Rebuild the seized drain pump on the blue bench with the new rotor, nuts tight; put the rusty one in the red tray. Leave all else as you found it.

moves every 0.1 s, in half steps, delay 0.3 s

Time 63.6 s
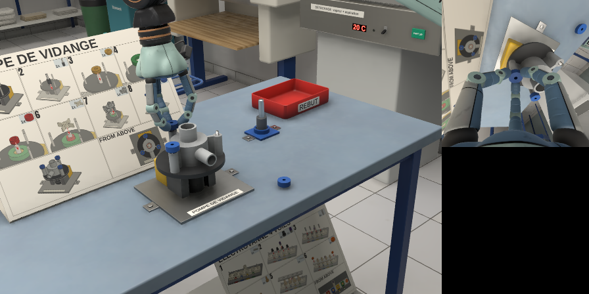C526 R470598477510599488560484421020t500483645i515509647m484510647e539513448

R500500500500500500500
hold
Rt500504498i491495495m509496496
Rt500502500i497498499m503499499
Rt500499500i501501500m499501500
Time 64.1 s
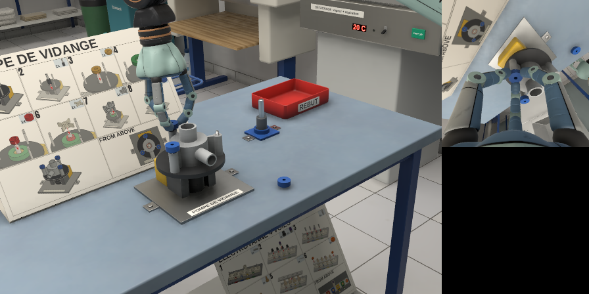C526 R470598477510599487575484435020t500483645i515509647m484509647e539513448

R500500500500504500500t500497500i503501500m497501500
R501498498501514498500t500497500
R501494498505552491500i502501500m498501500
R500492500509594487500i502501500m499501500
R500496500510612485500t500499501i502501500
R500498500510616485500t500498501
R500500500511616483500
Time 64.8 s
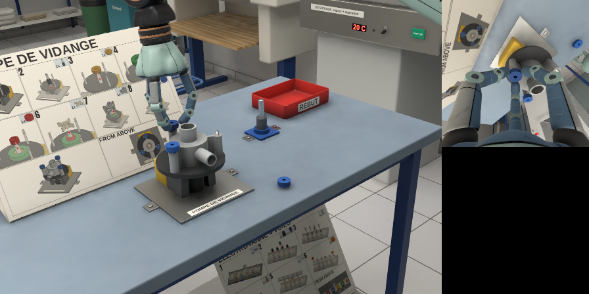C526 R470598477510599487561484423026t500480645i518510647m481511647e540512448

R500500500511616483500
R500500500510616485500t500499500
R500500500512616486500
R500500500513616484500
R500500500511618483500
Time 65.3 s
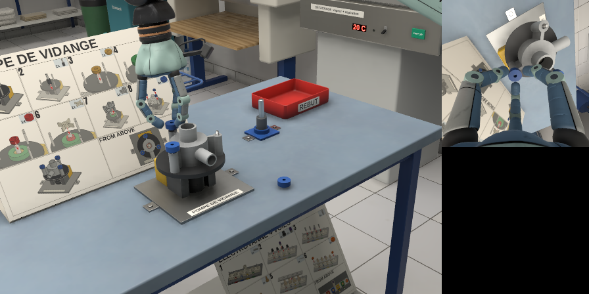C526 R470597477510599487459492409029t500478646i520511647m480512647e540512448

R500500500510616485500
R499500502510616485500
R500500500511618483500
R500500500511616483500
R500500500512618486500
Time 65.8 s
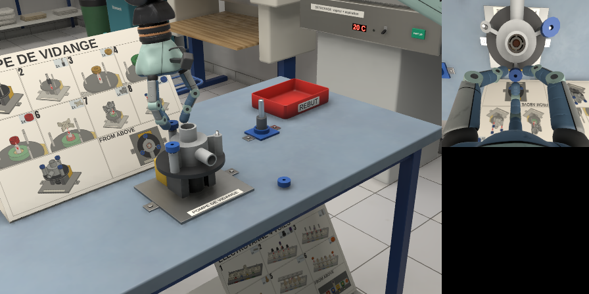C526 R470597477510599487401509494030t500477646i520511647m480512647e540512448

R500500500512616486500
R500500500511618483500
R500500500510616485500
R500500500512614486500
R500500500513616484500
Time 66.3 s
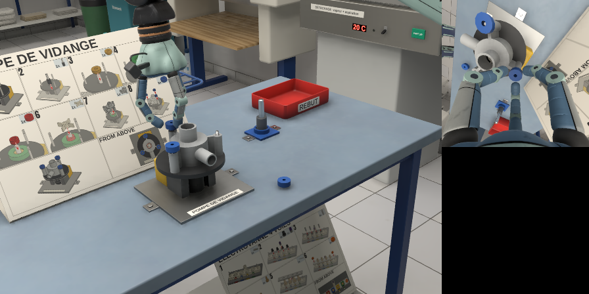C526 R470597477510599487453516587030t500477646i520511647m480512647e540512448

R500500500511618483500
R500500500510618485500
R500502500512616486500
R500504500513616484500
R500506500511616483500
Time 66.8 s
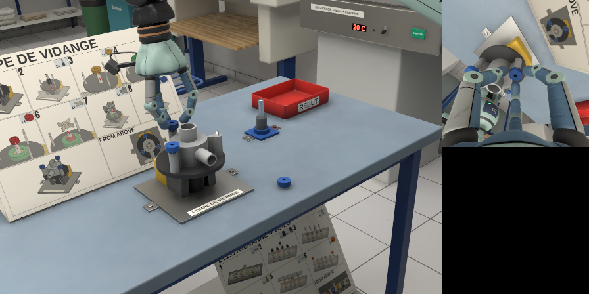C526 R470597477510599487557505582030t500477646i520511647m480512647e539513448

R500506500510608485500
R500504500506570492500
hold
hold
hold
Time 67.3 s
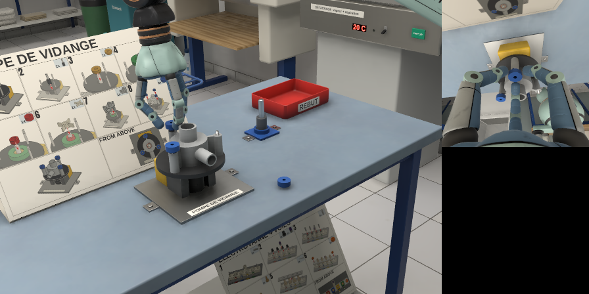C526 R470598477510599487599488489030t500477646i520511647m480512647e539513448

R500500500501498498500t500505500i495497500m505497500
R500500500501496498500
R500500500500494500500i495497500m505497500
R500500500498486504500t500502500m500499499
R500502500494448508500t500503498i495497497m505497497
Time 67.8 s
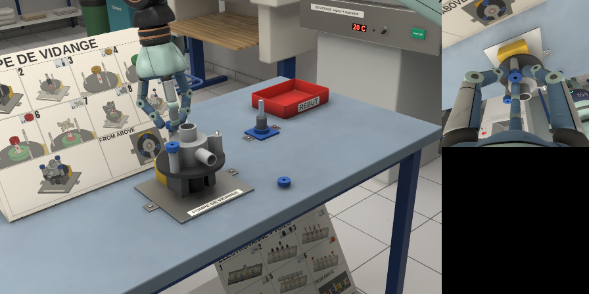C526 R470598477510599487597487479025t500480646i518510647m482511647e539513448

R500500500492406511500t500506497i491495495m510495495
R500500500490386515500i492494495
R500500500489384517500t500507497i492494495m511495495
R500498500489384517500t500508497i491493495m512495495
R498498499490382515500
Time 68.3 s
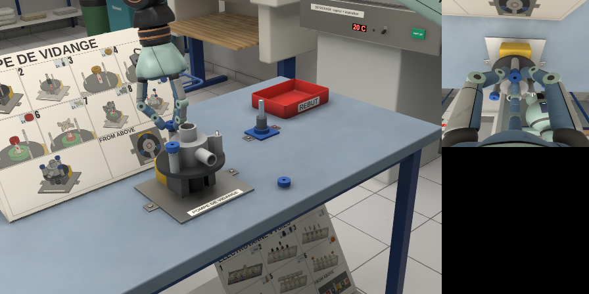C526 R470598477510599488596494528021t500481646i515510646m483509647e539513448

R498498499490382515500t500509496
R500500500490384515500i491493496
R500500500487384516500
R500498500488382514500
R500500500490384515500
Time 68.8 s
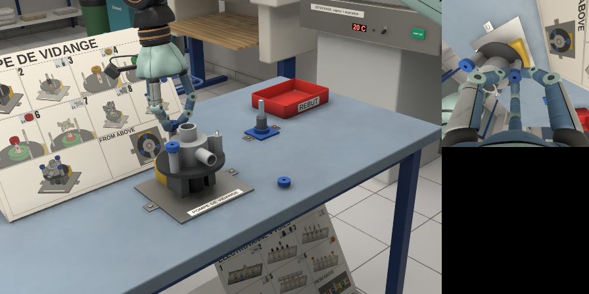C526 R470598477510599489519510598020t500481647i515509646m484509646e540512448

R500500500490384515500
R500498500488384514500
R500500500488384514500i490493494m508495496
R500500500490384515500
R503498499490382515500
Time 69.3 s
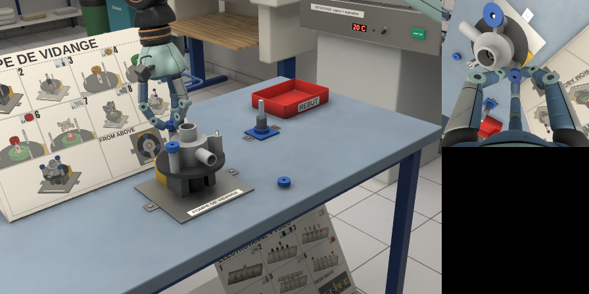C526 R470598477509599489421514559020t500481647i516508647m486509646e540512448

R503498499491382513500
R502500501489382512500
R502500501489382512500
R502500501490384515500t500509496i490491494m507494498
R502500501490382515500
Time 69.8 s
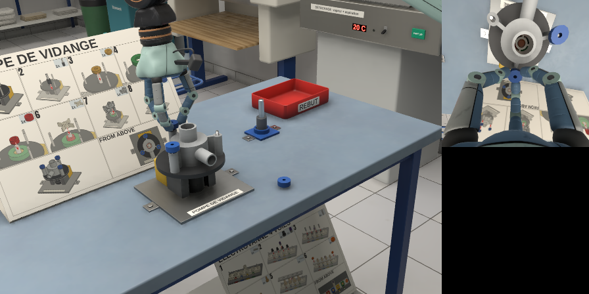C526 R470598477509599489411503455020t500482646i516509647m486509645e540511448

R501500503491382513500
R499500502491384513500
R500500500491384513500i489490493m508493495
R499500502493384514500
R499500502493390512500
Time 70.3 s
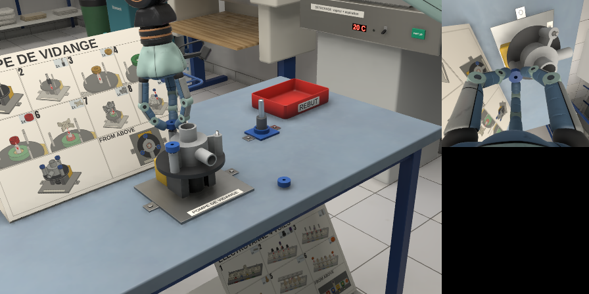C526 R470598477508599489500489401020t500483646i516509647m485510647e540511448

R499500502496432507500
R499500502498476504500
hold
hold
Rt500506498i492493496m507494497
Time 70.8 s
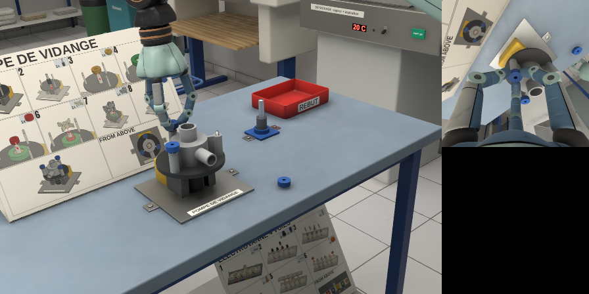C526 R470598477508599490575487435020t500483646i516509647m485510647e540511447

Rt500502499i497498499m502498499
R499498502501506498500t500499500i501500500m499501500
R500498500501516498500t500497500i503501500m497501500
R500496500503550495500t500497500m498501500
R500492500507586490500
R500494500508604489500
R500498500508604489500i502501500m499500500
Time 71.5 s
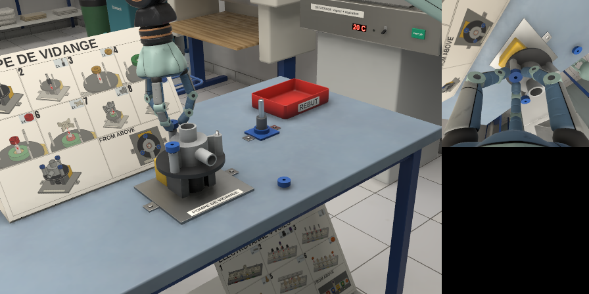C526 R470598477508599490572487432024t500481646i517511647m483512647e541511447

R500500500508606489500t500499501
R500500500508606489500t500498501
R500500500508608489500
R500500500508606489500
R500500500507604490500
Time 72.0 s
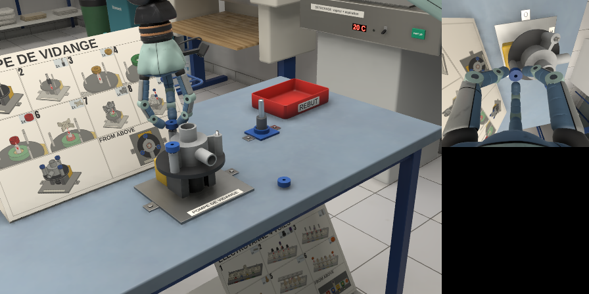C526 R470597477508599490490491401028t500479646i519511647m481512647e541510447

R500500500507606490500
R500500500507608488500
R500500500507608488500
R500500500508606489500
R500500500508606489500
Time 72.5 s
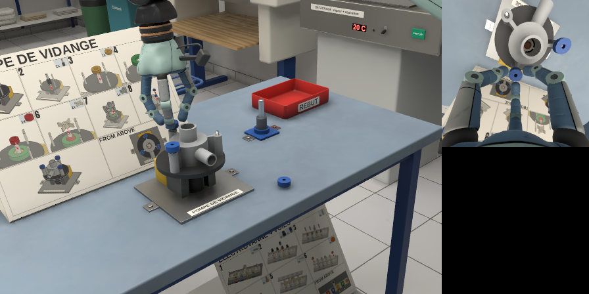C526 R470597477507599490411502455029t500477647i520512647m481512647e541510447

R500502500508606489500
R500504500508606489500
R500506500508606489500
R500506500507598490500
R500504500505562494500
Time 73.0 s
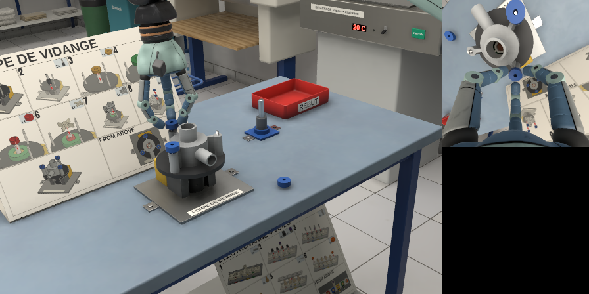C526 R470597477508599490415512551029t500477647i520512647m481512647e541510447

R500502500501524498500
R500500500500504500500
hold
Rt500505500i495497500m505496500
hold
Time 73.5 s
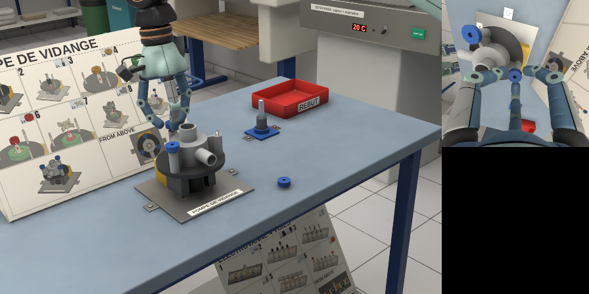C526 R470598477508599490467512594029t500477647i520512647m481512647e541510447

R500500500500498500500t500505500i495497500m505496500
R500500500500496500500t500500499m506497499
R500500500499488502500t500504498i495497497m505497497
R500502500497452505500t500508497i491494495m509495495
R500500500495414509500
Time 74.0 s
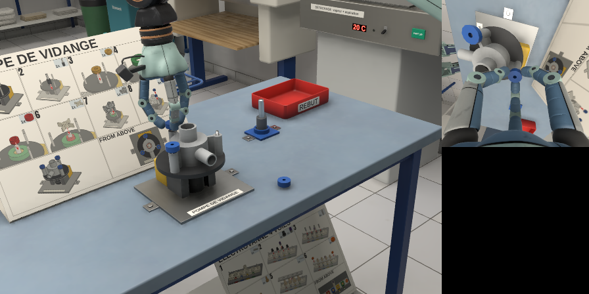C526 R470598477508599490466512593022t500480647i517510648m484509648e541510447

R500500500493396512500t500508497
R500500500493394512500t500509496i491494495m510495495
R500500500494394511500i490493494m512494494
R500500500494394511500t500510496i489493494
R500498500494392511500t500509496
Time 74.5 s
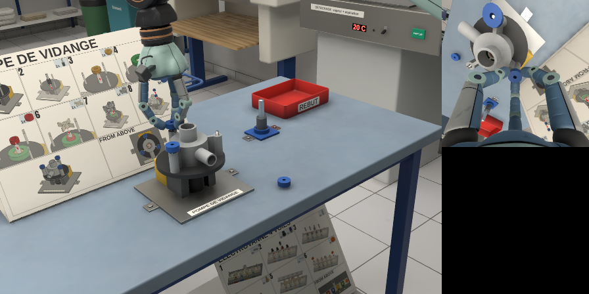C526 R470598477507599491422511561020t500481647i516509647m485508647e541510447

R499498502494392511500
R499500502494392511500
R500500500494394511500
R500498500495394509500i488492493
R500498500495392509500
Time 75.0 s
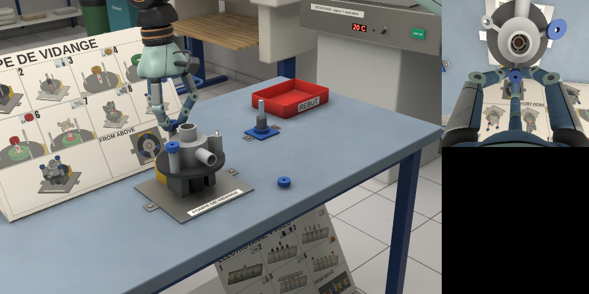C526 R470598477506599492406503467020t500482646i516510647m485508647e541509447

R500500500495394509500
R500498500495394509500
R500498500494394508500
R500498500494394508500
R500496500494394508500
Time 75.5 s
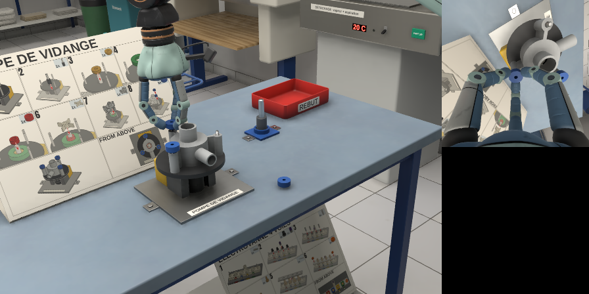C526 R470598477506600493477495403020t500483646i516510647m485509647e542508446

R500496500496402507500
R500498500497436505500
R500500500499478502500
hold
Rt500508497i488494494m512492493
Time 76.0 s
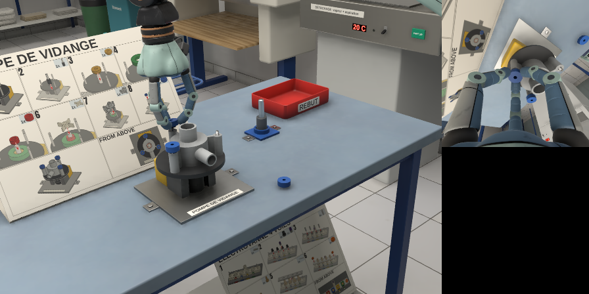C526 R470597477506600493568491427020t500482646i516509646m485509647e542508446

R500496500500504500500
R497484496501516498500
R495470488503536499500
R483470464504564497500
R469478439505586496500
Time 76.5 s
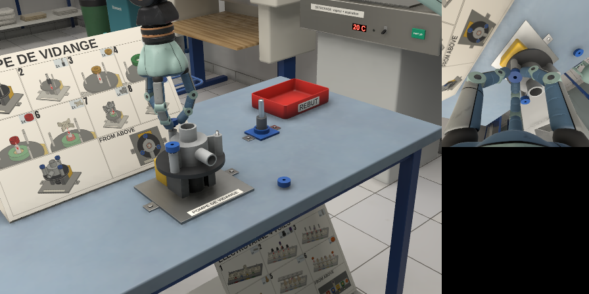C526 R470597477505600493574491434020t500481646i516509646m485509647e542508446

R457488419507596495500
R449492403506598497500
R449504396504598497500i488495495
R448516398504600497500
R452540407505600498500
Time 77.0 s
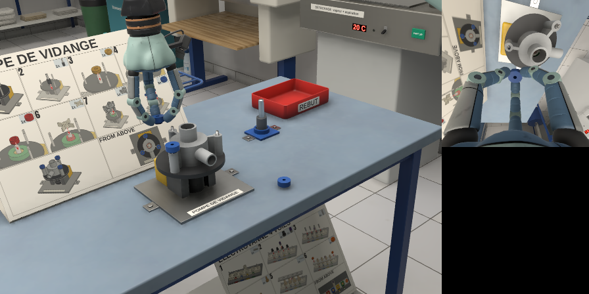C526 R464591465504600495522494403020t500481647i516509646m485509647e540506440

R458566421505598498500
R468590440503600499500
R479598462503598499500
R489592478504598502500
R494580490504600502500
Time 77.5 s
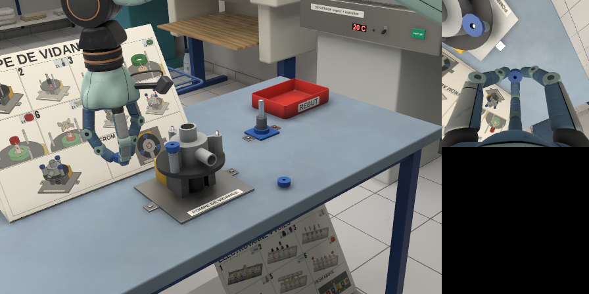C526 R451599439502600498435500424020t500481647i516509647m485509647e532512428

R499558497502588501500
R500540500502568501500
R502532501501540503500
R500524500
R500514500500502500500
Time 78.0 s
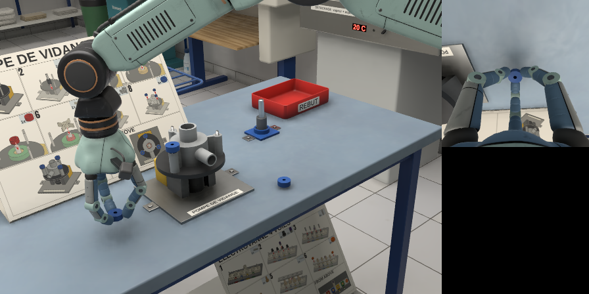C526 R447621433501600499400501502020t500481647i516509647m485509647e526523425

hold
hold
Rt500507498i491496496m509494496
Rt500502499i497499499m503498499
Rt500499500i501501500m499501500
